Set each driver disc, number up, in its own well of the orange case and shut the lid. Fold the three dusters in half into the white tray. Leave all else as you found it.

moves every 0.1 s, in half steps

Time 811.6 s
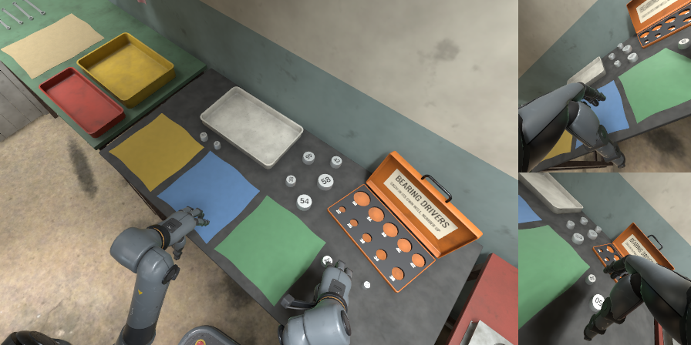C562 R541708275500600500551500586096t517487622i529606624m506607625r482607621e545699175 L451703308500600499448499415096t517513622i529394623m506393625r482393621e413717232

hold
B504500500
B515500498
B530500496
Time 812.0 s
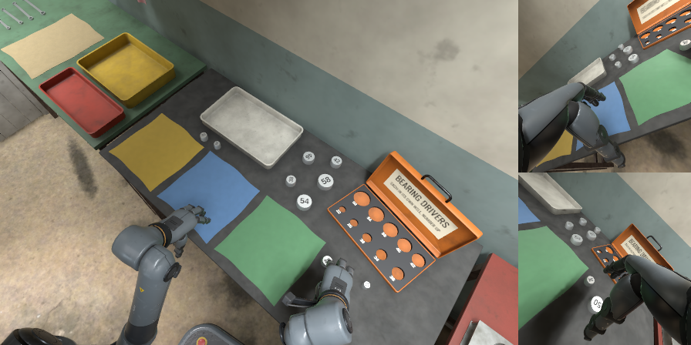C562 R543707278500600500552500586096t517487622i529606624m506607625r482607621e547699177 L453702310500600500448500415096t517513622i529394623m506393625r482393621e414717235

B544500495
B553500494
B557500493
B557499492
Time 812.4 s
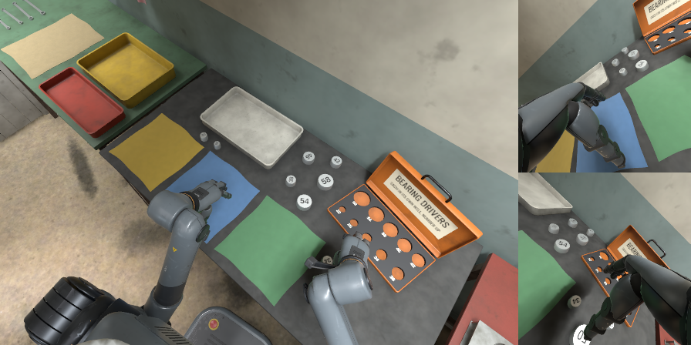C562 R558708297500600500553500585096t517487622i529606624m506607625r482607621e558699194 L468703331500600499446499416096t517513622i529394623m506393625r482393621e426717253

B554500493
B545500496
B534500497
B519500497
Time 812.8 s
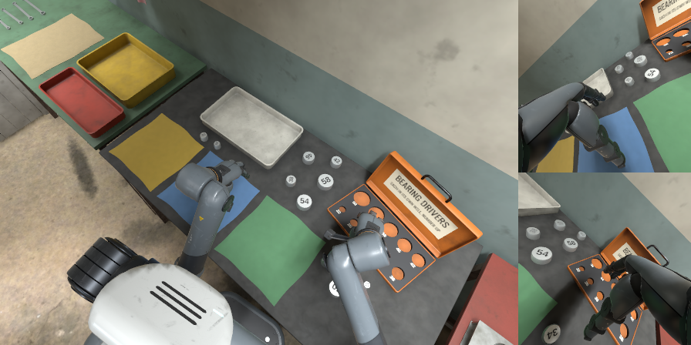C562 R569709311499600499555501584096t517487622i529606623m506607625r482607621e568699209 L480704346499600499445498417096t517513622i529394623m506393625r482393621e438717271

hold
hold
hold
hold
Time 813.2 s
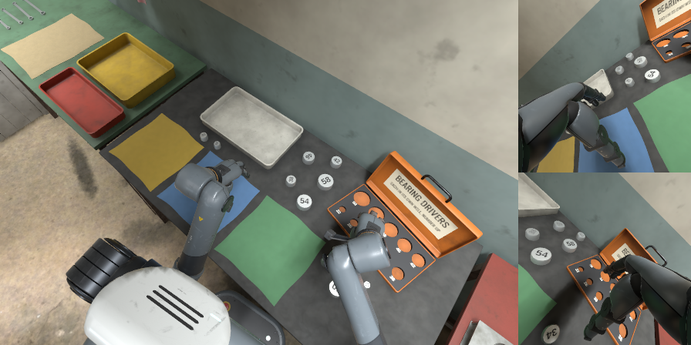C562 R569708310500600500555500584096t517487622i529606623m506607625r482607621e569699210 L479703345500600499445499417096t517513622i529394623m506393625r482393621e439717272

hold
hold
hold
hold
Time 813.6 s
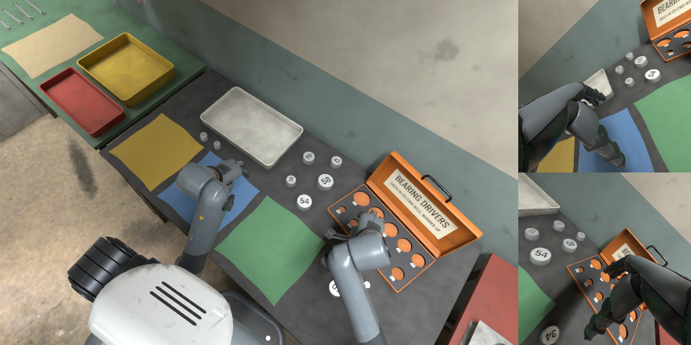C562 R569708310500600500555500584096t517487622i529606623m506607625r482607621e569699210 L479703346500600499445499417096t517513622i529394623m506393625r482393621e439717272

hold
hold
hold
Rr501494501
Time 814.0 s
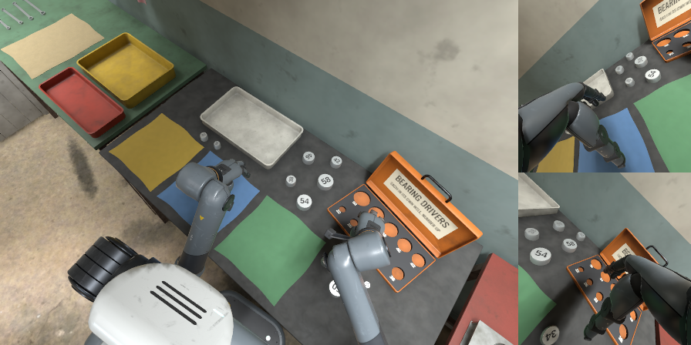C562 R569708310500600500555500584096t517487622i529606623m506607625r482607621e569699210 L480703346500600499445499416096t517513622i529394623m506393625r482393621e439717272

Rr503467498
Rr505439475
Rr504443454
Rr502467450
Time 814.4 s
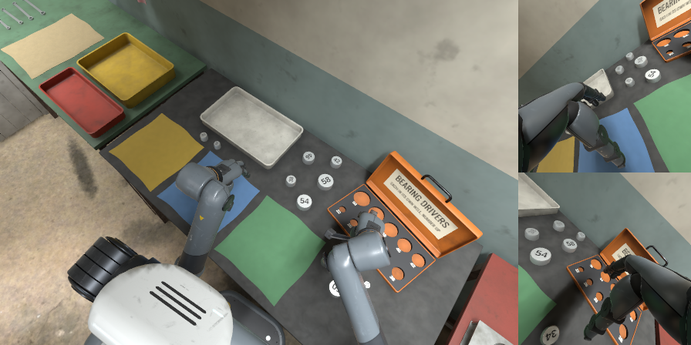C562 R569708310500600500555500584096t517487622i529606623m506607625r487543589e569699210 L479703346500600499445499416096t517513622i529394623m506393625r482393621e439717272

Rr500490471
Rr500498490
Rr500500495
R498502499t500502501i500499500m500499500
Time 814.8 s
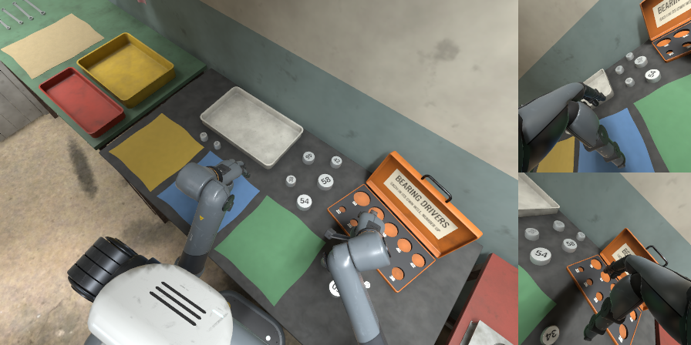C562 R569708310500600500555500584096t517487622i529606623m506607625r487540569e569699210 L479703346500600499445499416096t517513622i529394623m506393625r482393621e439717272

R495504496500504500500t500507502i500497501m500497501r500500496
R490510493500508500500t500504501i500496501m500496500r500500499
R484518488500514500500t500511503i499492502m500492500r500500499
R476524482500520500500t500503500i500497500m500500499
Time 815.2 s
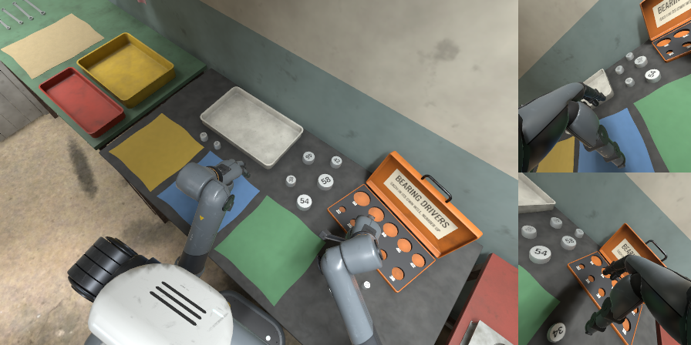C562 R566711308500600500561500579089t517495624i528600625m506601625r487540566e567700209 L480703346500600499445499417096t517513622i529394623m506393625r482393621e439717272

R468532477500526500500t500505500i500495500m500497500
R464538474500530500500t500507499i499493499m500493500
R464540474501532498500t500508499i499490500m500488500r500500501
R468540477500530500500t500506500i499489500m500488500
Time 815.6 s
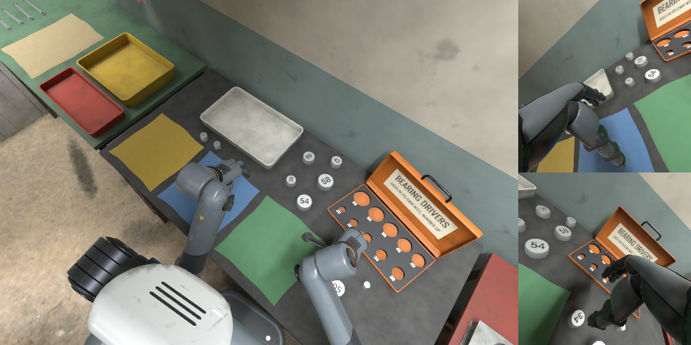C562 R559720303500600500577500563072t517503624i528591625m506593625r487540567e561705206 L479703346500600499445499417096t517513622i529394623m506393625r482393621e439717272

R472542480500522500500t500505500i499495500m500490500
R476544482500516500500t500505500i500495500m500495500
R483544485t500503500i500499500m500499500
R487540491t500512500i500494500m500495500r500500498
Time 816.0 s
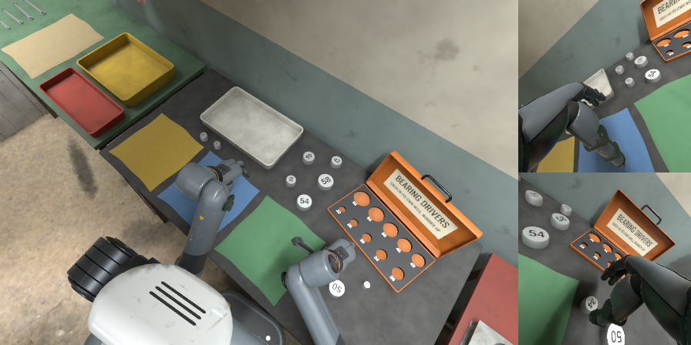C562 R554729299500600500583500555062t517508624i527585625m506587625r487540567e556707203 L479703346500600499445499417096t517513622i529394623m506393625r482393621e439717272

R492528494t500501500i500499500m500498500r500500499
R497516498t500506500i500497500m500496500
Rt500496500i500502500m500501500r500500501
Ri500501500
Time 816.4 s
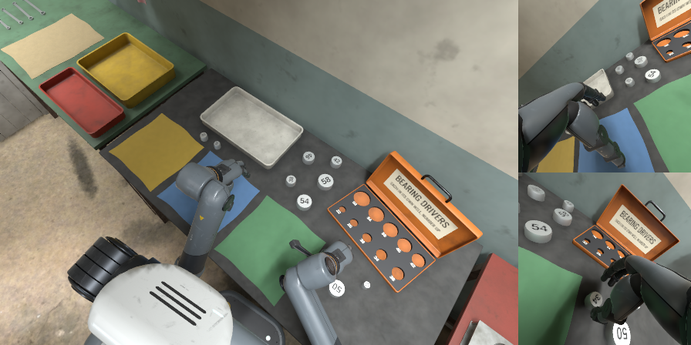C562 R553732299500600500583500556055t517512624i527583625m506584625r487540566e555708201 L480703346500600499445499417096t517513622i529394623m506393625r482393621e439717272

Rm500501500
hold
R500500500
R500502500
R500506500
R498508499
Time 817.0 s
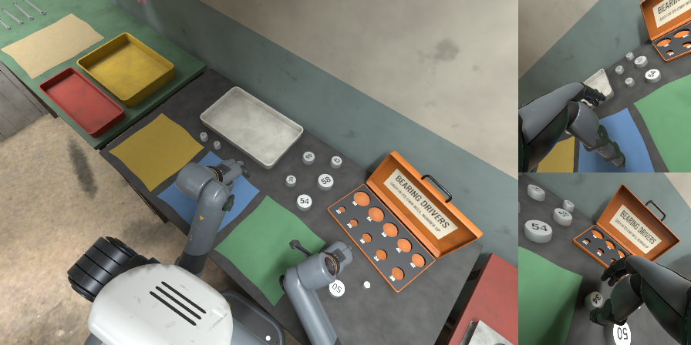C562 R553733299500600500583500556058t517509624i527584625m506584625r487540567e555708201 L479703346500600499445499416096t517513622i529394623m506393625r482393621e439717272

R498512499
R498516499
R497518500e504498495
R497520500
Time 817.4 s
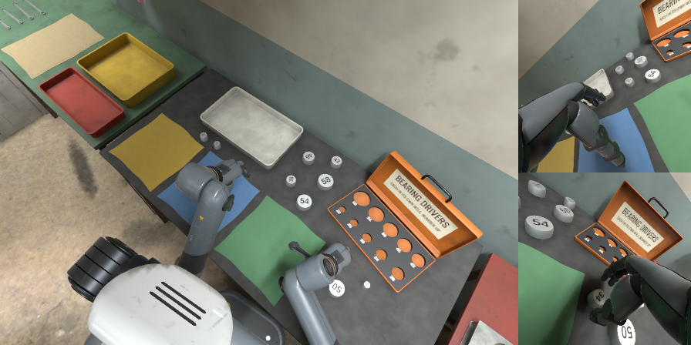C562 R553736299500600500583500556058t517509624i527584625m506584625r487540567e554707200 L479703346500600499445499417096t517513622i529394623m506393625r482393621e439717272

R500518500
R500514500
R500510500
R500506500
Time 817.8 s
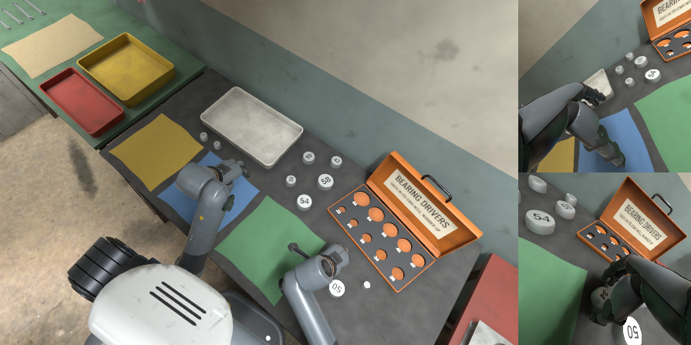C562 R553739299500600500583500556058t517509624i527584625m506584625r487540567e554707199 L479703346500600499445499416096t517513622i529394623m506393625r482393621e439717272

R500504500
hold
hold
Rt500502500i500498500m500498500
Rt500508500i499492500m500492500
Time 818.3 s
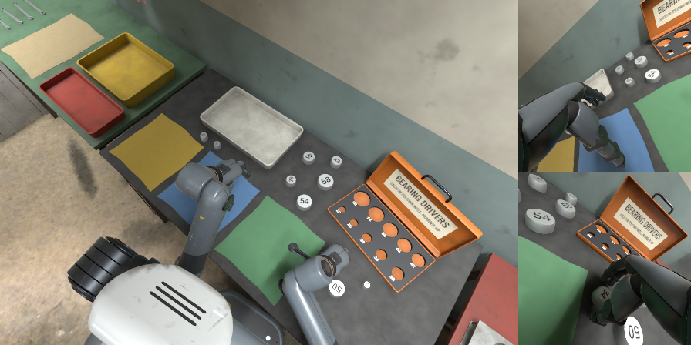C562 R553740299500600500583500555058t517509624i527584625m506584625r487540567e554707199 L479703346500600499445499417096t517513622i529394623m506393625r482393621e439717272

Rt500512500i499488500m500488500
Rt500511500i499488500m500488500
Rt500510500i499489500m500488500
Rt500508500i499494500m500495500
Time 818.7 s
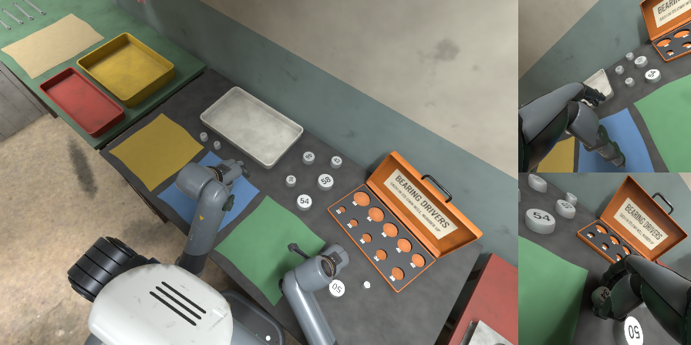C562 R553740299500600500583500555033t517521624i526570625m506570625r487540567e554707199 L479703346500600499445499416096t517513622i529394623m506393625r482393621e439717272

Rt500503500i500496500m500496500
hold
Rt500507498i500495499m500495498r500500499
Rt501515496i499492498m500492497r500500497
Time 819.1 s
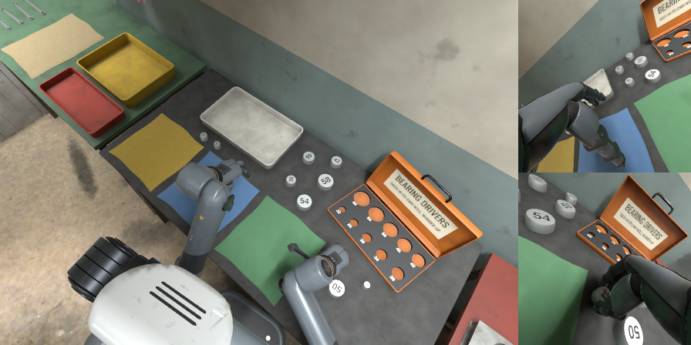C562 R553740299500600500583500555025t517525624i525566625m506567624r487540566e554707199 L480703346500600499445499416096t517513622i529394623m506393625r482393621e439717272

Rt501519494i499490497m500491496
Rt501516495i499492497m500492497r500500497
Rt502515496i499491497m500491497r500500497
Rt502514497i499492498r500500497
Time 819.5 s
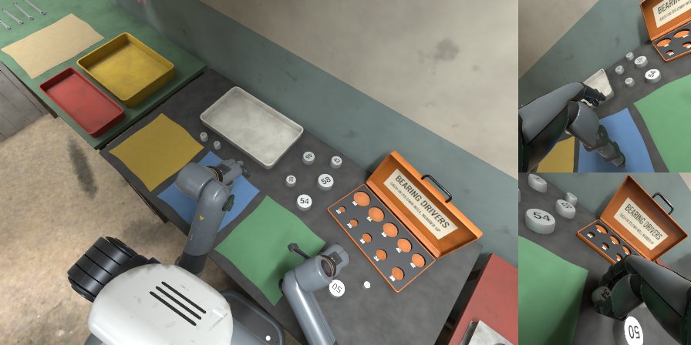C562 R553740299500600500583500555023t517526623i525565624m506566624r487540562e554707199 L480703346500600499445499416096t517513622i529394623m506393625r482393621e439717272

Rt502515496r500500497
Rt502515497m500492498r500500497
Rt501514497i499493498m500493498
R500498500r500501497
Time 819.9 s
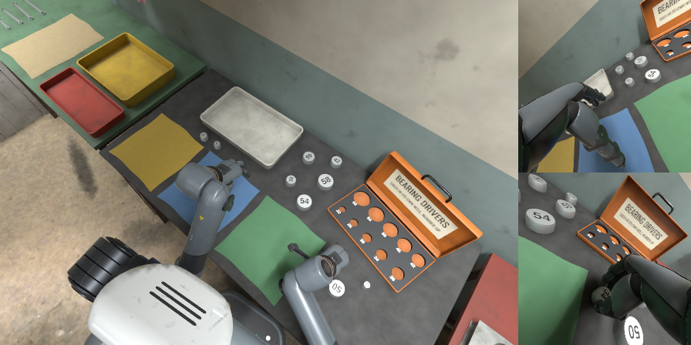C562 R553740299500600500583500555023t517526623i525565624m506566625r487540559e554707199 L479703346500600499445499417096t517513622i529394623m506393625r482393621e439717272

R500494500t502522494i499489497m500489496
R500488500t503523493
R500478500t503524493i499488497m500488496r500501499
R503466500
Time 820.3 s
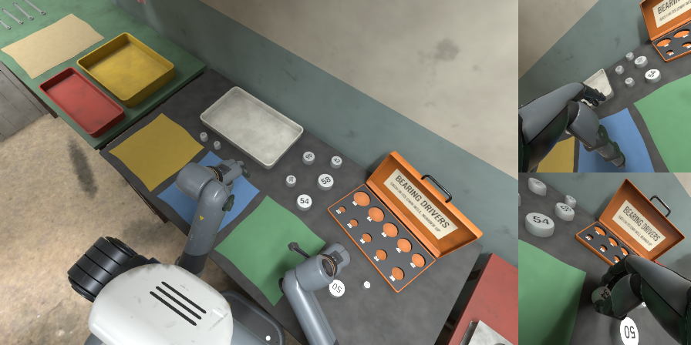C562 R553736299500600500583500556023t517526623i525565625m506566625r487542557e554707199 L480703346500600499445499416096t517513622i529394623m506393625r482393621e439717272

R513458502
R528454503
R544468504t502521493r500501499e523488506
R555486505t502520494i499489497m500489496e523484499
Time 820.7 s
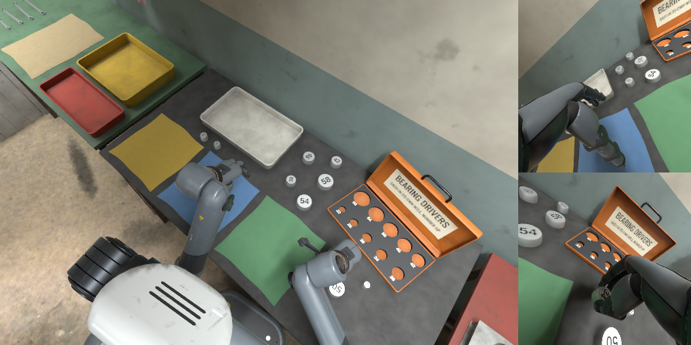C562 R560729299500600500583500556023t517526623i525565625m506566625r486543556e557706201 L479703346500600499445499416096t517513622i529394623m506393625r482393621e439717272

R561494507t502519495i499490497e521486495
R564498507m500490496e518486496
R563500508e517488497
R561500507t502518495e517488497
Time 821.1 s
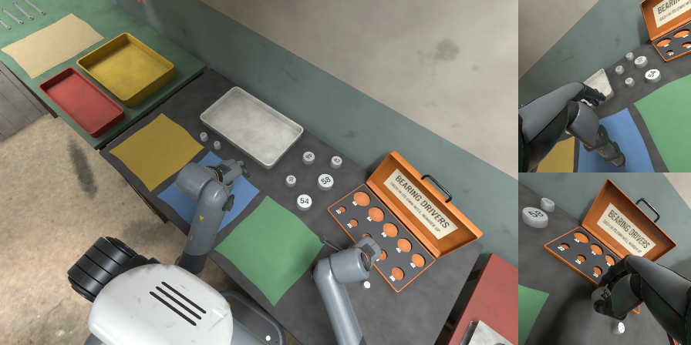C562 R574728301500600500583500556023t517526624i525565625m506566625r486543556e561703200 L479703346500600499445499417096t517513622i529394623m506393625r482393621e439717272

R561500507e517488500
R563500506i499491497e516486502
R561500507e516486502
R561500507
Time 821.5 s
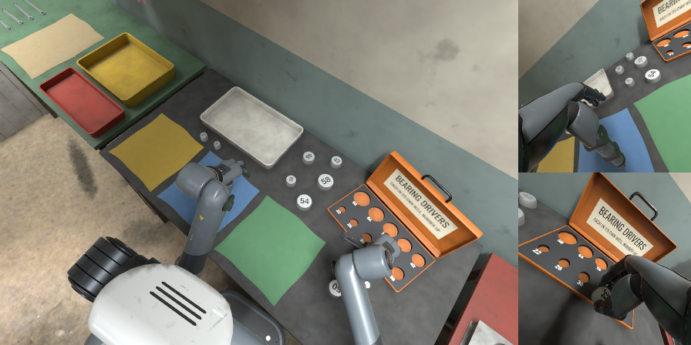C562 R587728303500600500583500556023t517526624i525565625m506566625r486543556e565700201 L480703346500600499445499416096t517513622i529394623m506393625r482393621e439717272

R560506506t503519494
R557512507
R538522505t503520494i499490497
R518530503t502522494i499489497m500489496
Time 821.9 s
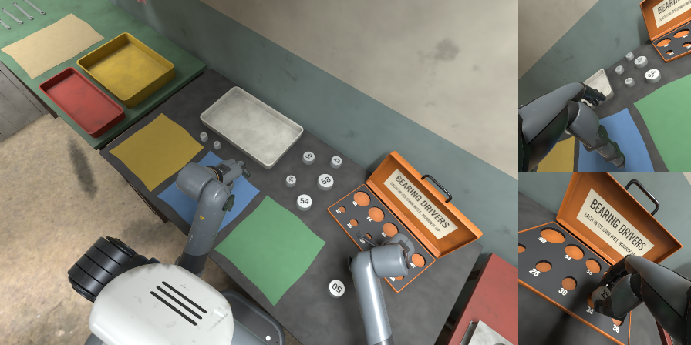C562 R598732304500600500583500555023t517526623i525565625m506566625r486543556e567699201 L480703346500600499445499417096t517513622i529394623m506393625r482393621e439717272

R506526499
R500516500t502522493
hold
R500502500t502521494
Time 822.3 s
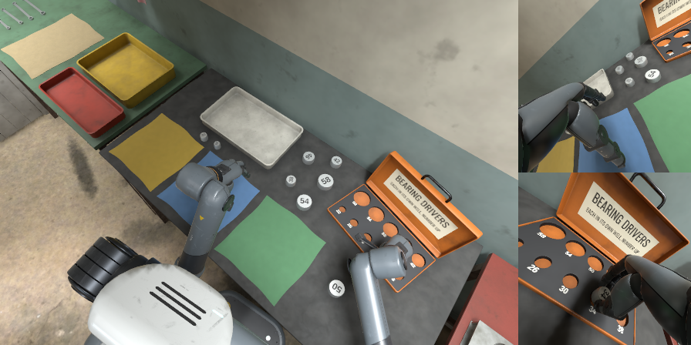C562 R598735304500600501583500555023t517526623i525565625m506566625r486543556e566699201 L480703346500600499445499417096t517513622i529394623m506393625r482393621e439717272

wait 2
Rt502519495i499490497m500490496
R498500499
Rt502518495
R500502497
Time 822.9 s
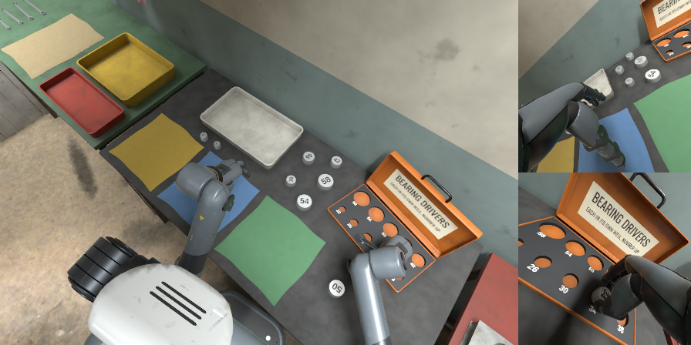C562 R598735304500600501583500555023t517526624i525565625m506566625r486543556e566700201 L480703346500600499445499417096t517513622i529394623m506393625r482393621e439717272

R500502497
R500504500
R499504502
R499504502
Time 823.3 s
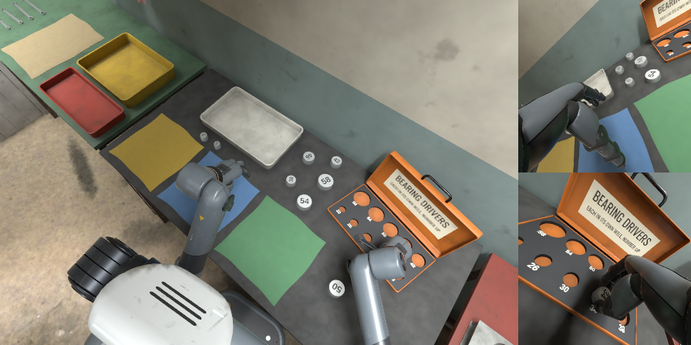C562 R598736303500600501583500555023t517526624i525565625m506566625r486543556e566700201 L480703346500600499445499416096t517513622i529394623m506393625r482393621e439717272

R500504500
R500504500
R500506500
R500506500
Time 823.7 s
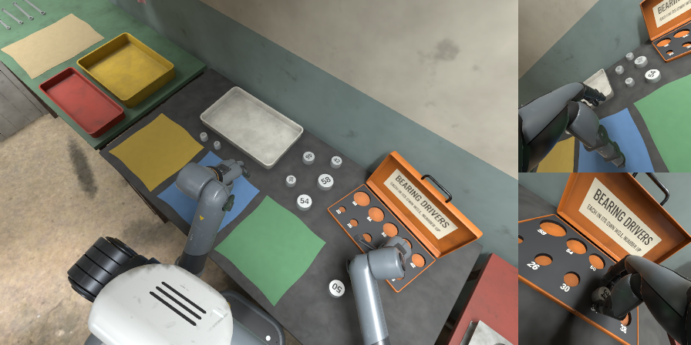C562 R598738304500600501583500555023t517526624i525565625m506566625r486543556e566700201 L480703346500600499445499416096t517513622i529394623m506393625r482393621e439717272

R498504499
R498504499
R500504500
R500504500
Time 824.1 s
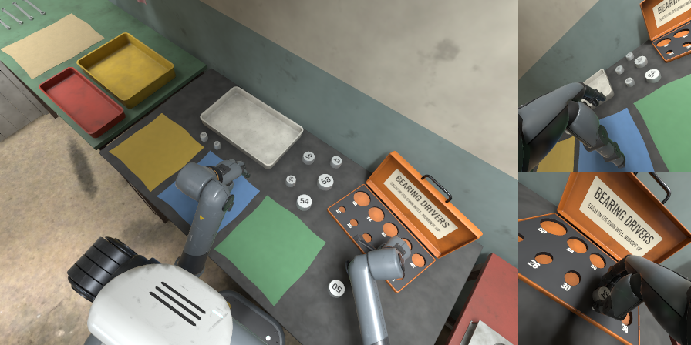C562 R598738303500600501583500555023t517526624i525565625m506565625r486543556e565700201 L479703346500600499445499416096t517513622i529394623m506393625r482393621e439717272

R500506500
hold
R500500500
hold
Rt502519495
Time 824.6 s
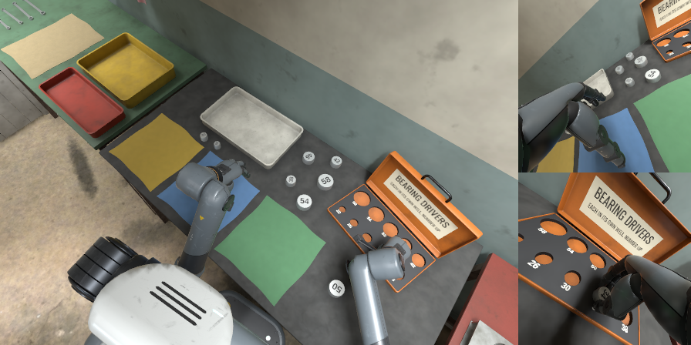C562 R598738303500600501583500555023t517526624i525565625m506565625r486543556e565700201 L480703346500600499445499417096t517513622i529394623m506393625r482393621e439717272

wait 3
Rt501512497i500494498m500494497
Rt500502500i500499500m500499500
Rt500499500i500501500m500501500
Rt500498500i500501500m500501500
Rt500498500i500502500m500502500
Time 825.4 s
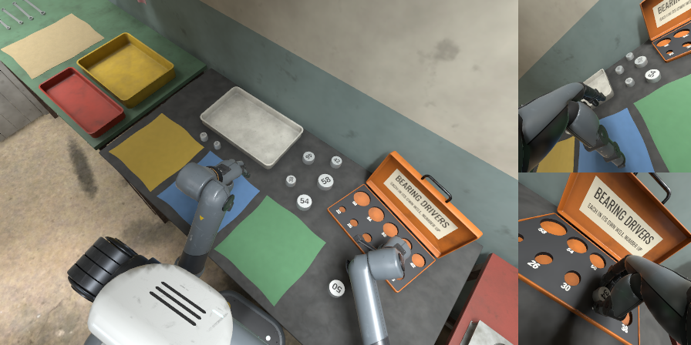C562 R598738303500600501583500555027t517524624i525567625m506567625r486543556e565700201 L479703346500600499445499416096t517513622i529394623m506393625r482393621e439717272

Rt500498500i500503500m500502500
Rt500493500i501509500m500508500r500499503
Rt500490500i501509500m500509500r500498506
Rt500490500r500498507
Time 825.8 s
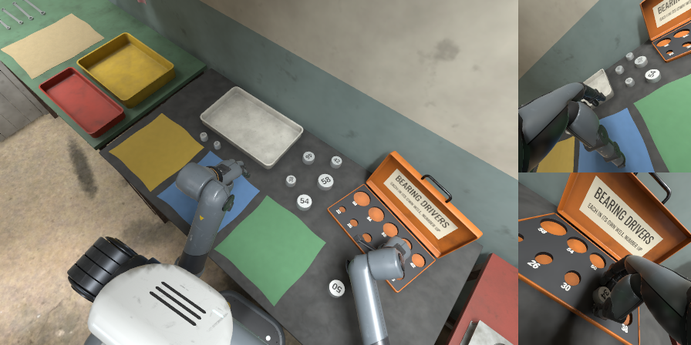C562 R598738303500600501583500555042t517517624i526575625m506575625r487541560e565700201 L479703346500600499445499416096t517513622i529394623m506393625r482393621e439717272

Rt500492500m500503500r500498507
Rr500499505
Rt500499500
Rt500504500r500500502
Rt500502500
Rt500507499i500497499m500497499r500501500
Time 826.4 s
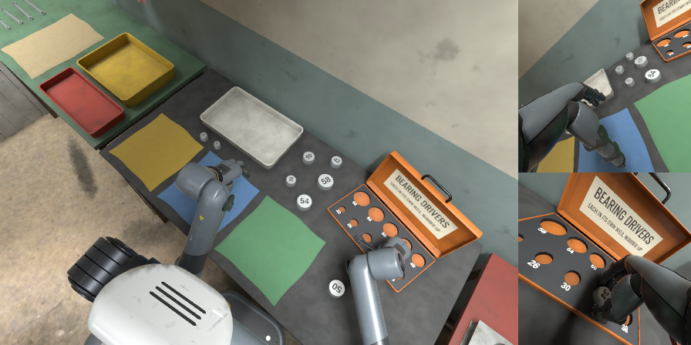C562 R598738303500600501583500555047t517514624i526577625m506577625r487540566e565700201 L479703346500600499445499417096t517513622i529394623m506393625r482393621e439717272

Rt500511499i500495499m500495499r500500497
Rt500503500i500501500m500500499r500500501
R500498500m500502500r500500501
R500492500r500500502
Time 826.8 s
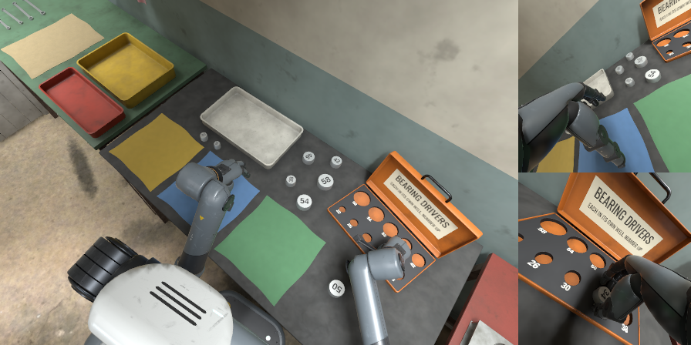C562 R598738303500600501583500555040t517519623i526576625m506575624r487540566e565700201 L480703346500600499445499417096t517513622i529394623m506393625r482393621e439717272

R500480500i500501500
R500466500t500499500
R492458494498502499500t500497500i500502500m500502500
R470460481
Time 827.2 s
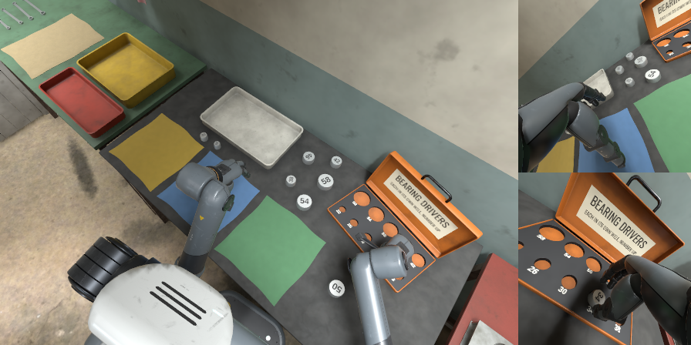C562 R597732303500600500584499555043t517517624i526577625m506577624r487540567e566699201 L480703346500600499445499417096t517513622i529394623m506393625r482393621e439717272

R449468468500504500500t500496500i500504500m500504500
R438484460
R434496458499504502500t500496500i500503500m500504500
R433500456499506502500i500503500m500503500e477504464
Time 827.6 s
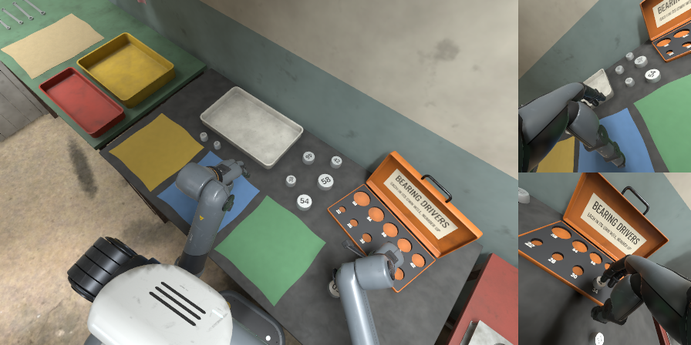C562 R585728295500600500585499553051t517513624i527581625m506581624r487540567e562701194 L479703346500600499445499417096t517513622i529394623m506393625r482393621e439717272

R432500458t500496500i500503500m500503500
R432500458500504500500t500496500i500504500m500504500
R432500458499504502500
R433500456497504500500t500496500i500504500m500504500
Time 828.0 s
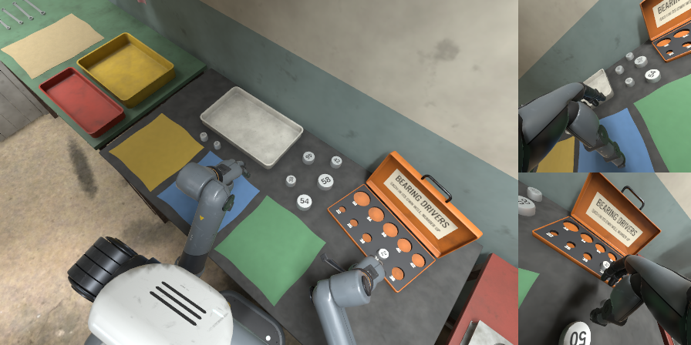C562 R570728286500600500587500550059t517509624i527585625m506585624r487540567e556701186 L480703346500600499445499417096t517513622i529394623m506393625r482393621e439717272

R438508460500504500500i500503500m500503500
R447526467500504500500t500496500i500504500m500504500e479496468
R460542476i500502500e484494474
R483548490
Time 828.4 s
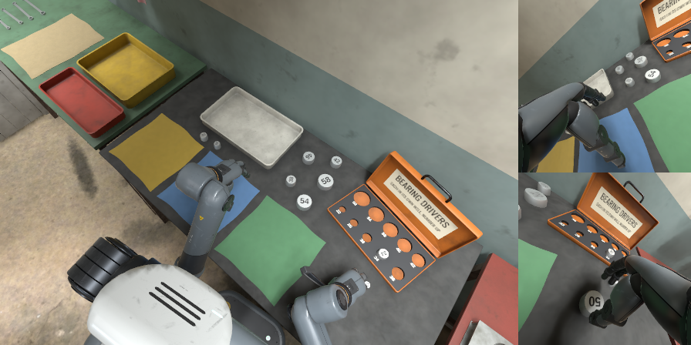C562 R558733279501600500588499548067t517505624i527588625m506589624r487540567e551701180 L479703346500600499445499417096t517513622i529394623m506393625r482393621e439717272

R497546498
R500532500
R500516500
R500506500
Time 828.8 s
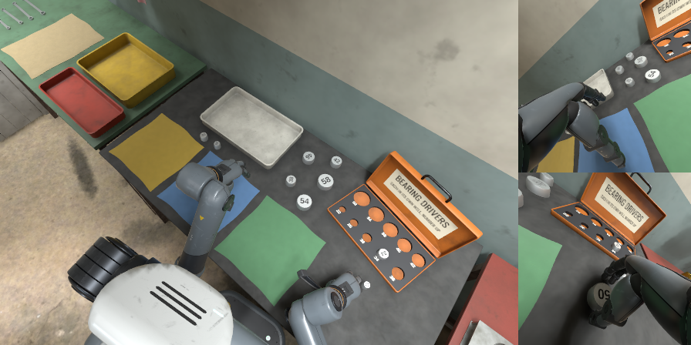C562 R558740278500600500588500548068t517504624i527589625m506589624r487540567e549701178 L480703346500600499445499417096t517513622i529394623m506393625r482393621e439717272

hold
Rt500501500i500499500m500498500
R500500500t500507500i499493500m500493500
Rt500512500i499488500m500488500
Rt500512500i499489500m500488500
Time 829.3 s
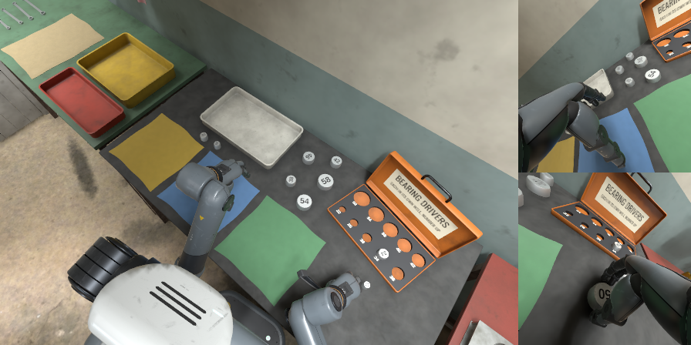C562 R557740278500600500588500548057t517510624i527583625m506583624r487540567e549701178 L479703346500600499445499416096t517513622i529394623m506393625r482393621e439717272

Rt500511500i499489500m500488500
Rt500508500i500495500m500495500
Rt500496500i500495500m500499500
Rt501505499i500497499m500498499r500500499
Rt501514497i499493498m500493498r500500497
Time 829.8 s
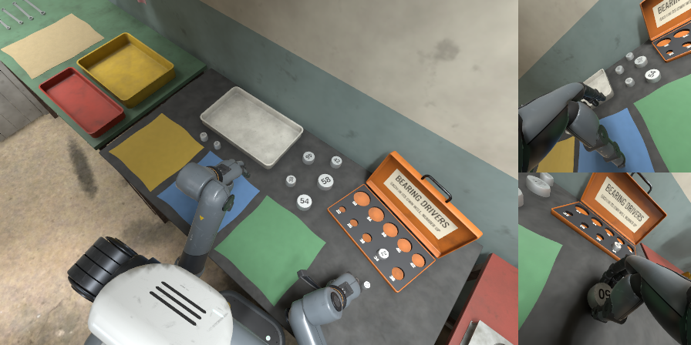C562 R558740278500600500588500548042t517516624i526574625m506575624r487540566e549701178 L480703346500600499445499416096t517513622i529394623m506393625r482393621e439717272

Rt502525495i499490498m500489497
Rt502523495m500490497r500500497
Rt502524495i499487498m500488497r500500497
Rr500500497
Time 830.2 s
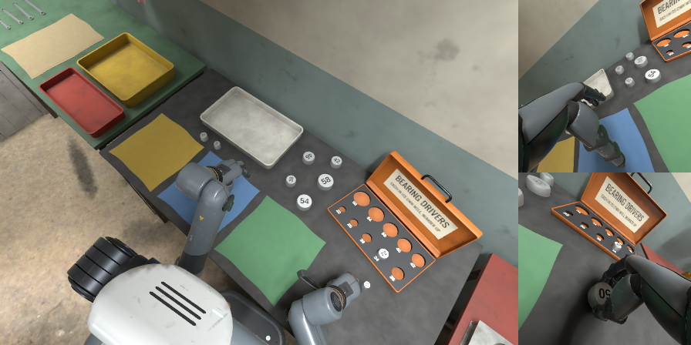C562 R557740278500600500588500548039t516518623i526574625m506574624r487540562e549701178 L479703346500600499445499416096t517513622i529394623m506393625r482393621e439717272

Rr500500497
Rr500500497
hold
R500496500r500501497
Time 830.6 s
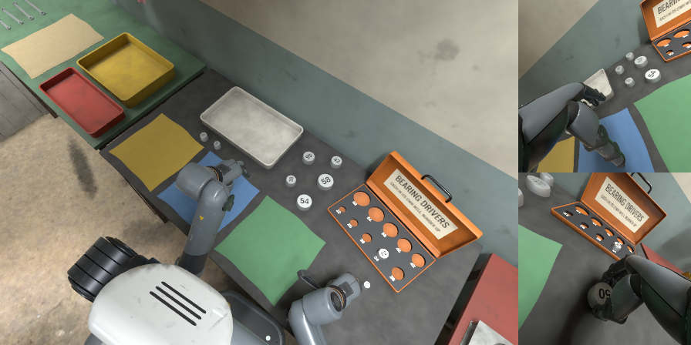C562 R558740278500600500588500548039t516518623i526573625m506573624r487540559e549701178 L480703346500600499445499417096t517513622i529394623m506393625r482393621e439717272

R500490500
R500476500
R500464500t502523495m500489497r500501499
R507454507
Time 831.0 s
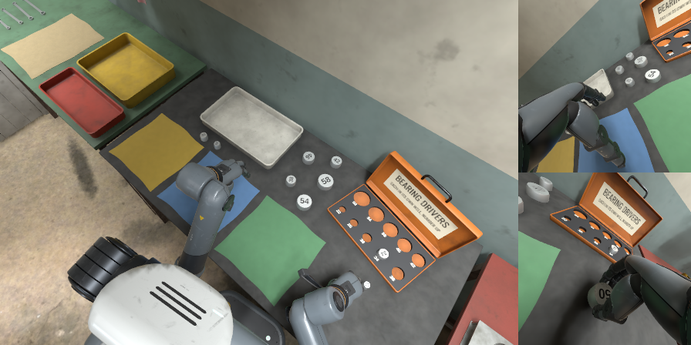C562 R558734278500600500588500548039t516517623i526573625m506573624r487542557e550701179 L480703346500600499445499417096t517513622i529394623m506393625r482393621e439717272

R518448516e519506528
R532462528e526506536
R542482538500498500500t503522496i499489498r500501499e526506539
R547494544500496500500e524506539
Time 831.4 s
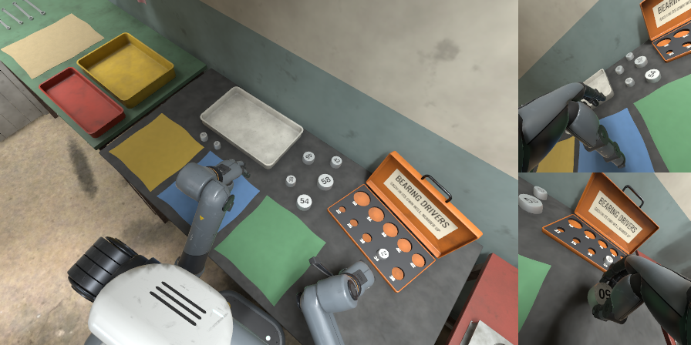C562 R565728285500600500587500549039t516517624i526573625m506573624r486543556e554702186 L480703346500600499445499417096t517513622i529394623m506393625r482393621e439717272

R549498545500496500500e522504541
R550500544t502521496m500490497e522502541
R550498544500498500500t502520496e524500539
R549498545i499490498e522498541
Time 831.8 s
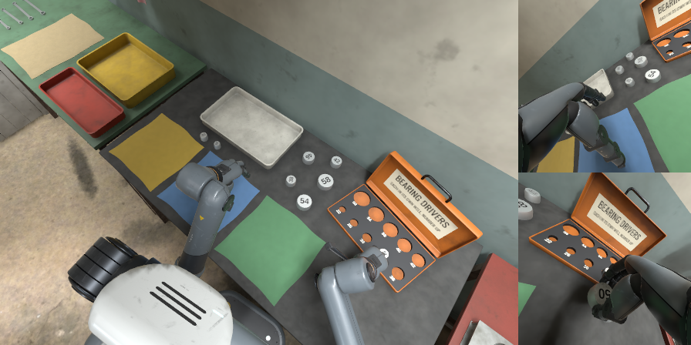C562 R576728295500600499586501550039t517517624i526573625m506573624r486543556e559703195 L480703346500600499445499416096t517513622i529394623m506393625r482393621e439717272

R550498546500496500500
R549500545
R550498544501498498500
R548498542501498498500
